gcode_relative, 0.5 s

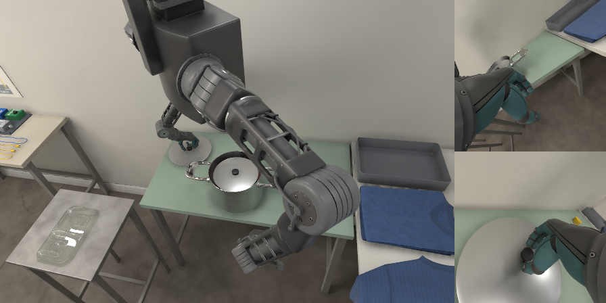R -46 -414 31, 0 0 -100, -99 14 0, 42, tips 15 18 124, 24 75 126, 7 75 125, -10 40 61. L 36 391 217, 1 2 -100, 71 71 2, 47, tips 15 -16 124, 24 -78 125, 7 -78 125, -10 -41 66. Base. Camera 284 768 1171, -30 -64 -71, -85 52 -11

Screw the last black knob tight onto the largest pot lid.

T1 G91 G1 X-1.0 Y-0.6 Z1.3 A0.1 B-0.1 C24.8 S41.4
T1 M100 (thumb) 0.5 1.0 0.1
T1 M100 (ring) 0.0 -0.3 1.1
T2 G91 G1 X0.0 Y0.0 Z0.0 A0.0 B0.0 C0.0 S46.9
